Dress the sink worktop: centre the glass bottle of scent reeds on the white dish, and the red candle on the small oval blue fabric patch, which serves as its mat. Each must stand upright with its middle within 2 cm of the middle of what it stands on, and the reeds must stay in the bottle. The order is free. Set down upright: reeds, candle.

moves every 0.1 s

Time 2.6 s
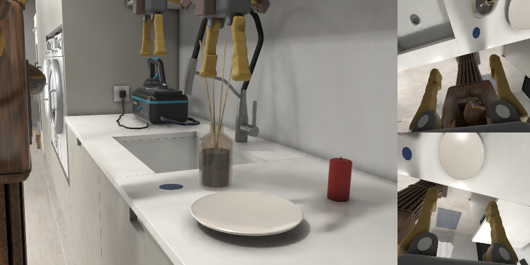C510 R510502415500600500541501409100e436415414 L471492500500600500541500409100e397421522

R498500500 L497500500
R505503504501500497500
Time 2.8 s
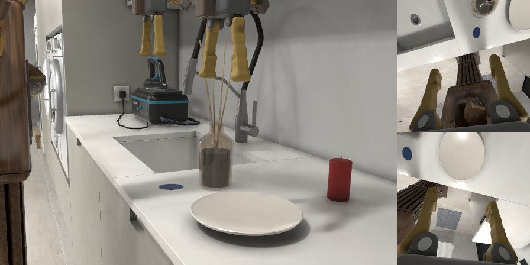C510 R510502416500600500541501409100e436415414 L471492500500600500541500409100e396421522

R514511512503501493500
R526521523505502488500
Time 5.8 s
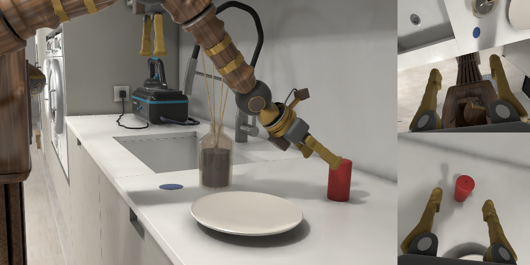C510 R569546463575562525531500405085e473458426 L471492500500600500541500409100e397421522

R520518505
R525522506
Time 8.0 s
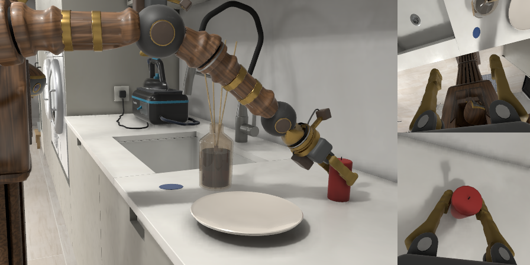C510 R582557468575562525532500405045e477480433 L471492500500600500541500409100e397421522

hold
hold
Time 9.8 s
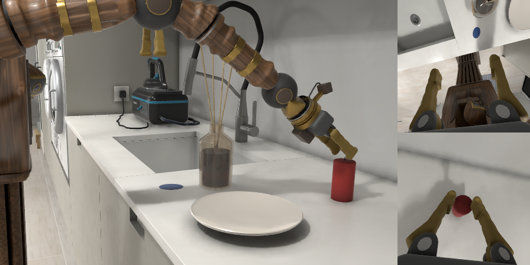C510 R582543468574562525532500405028e475468433 L471492500500600500541500409100e396421522

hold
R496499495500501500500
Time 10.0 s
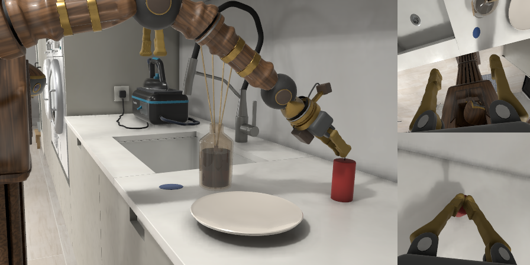C510 R582543468575562525532500405000e475468432 L471492500500600500541500409100e396421522

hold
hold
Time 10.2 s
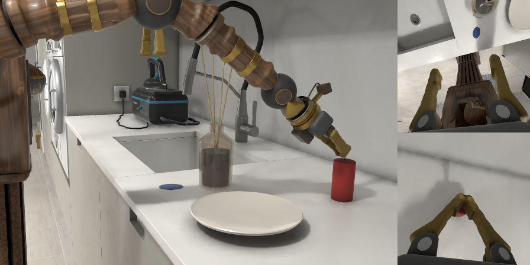C510 R582543468575562525531500405000e475468433 L471492500500600500541500409100e396421522

hold
R496499495500500500540 L497500500
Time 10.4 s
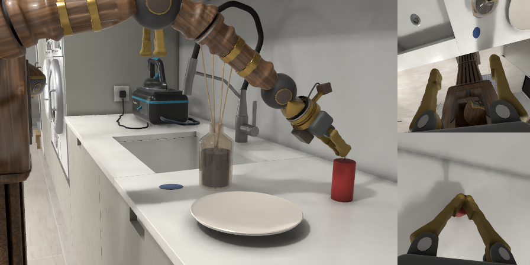C510 R582543468575562525531500405000e475468433 L471492500500600500541500409100e396421522

R496499495500500500540
R496499495500500500540
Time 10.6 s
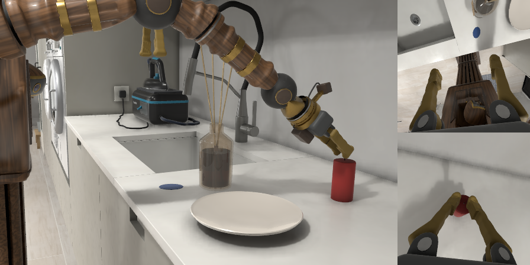C510 R582543468575562525532500405024e475468432 L471492500500600500541500409100e396421522

R496500496500501500540
R496500496500501500540
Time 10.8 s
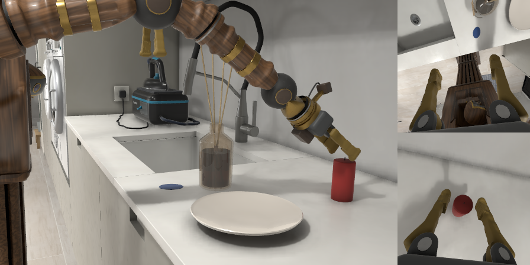C510 R582543468575562525532500405060e475467432 L471492500500600500541500409100e396421522

R496500496500501500531 L498499499
hold
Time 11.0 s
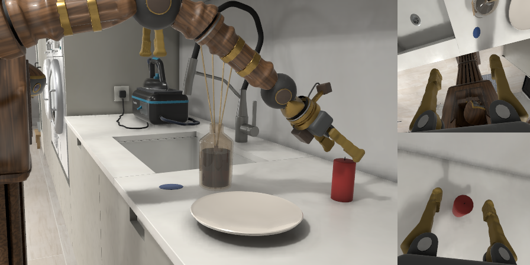C510 R582543468575562525531500405085e475468433 L471492500500600500541500409100e396421522

hold
R496500495
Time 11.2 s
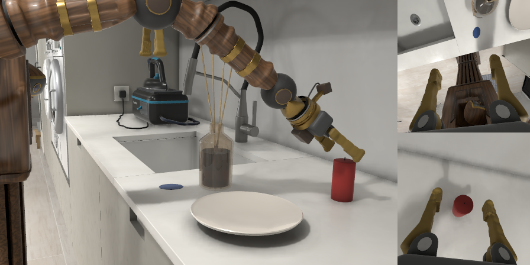C510 R582543468575562525531500405085e475468433 L471492500500600500541500409100e396421522

R497509494
R498522493
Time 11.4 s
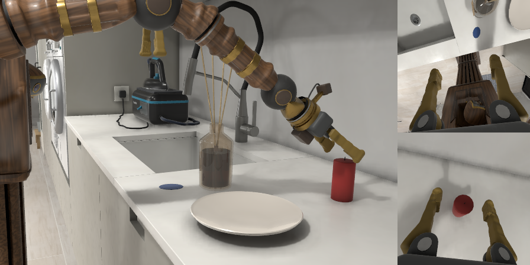C510 R582544468575562525531500405085e475468433 L471492500500600500541500409100e396421522

R499533492500500501500
R499538492
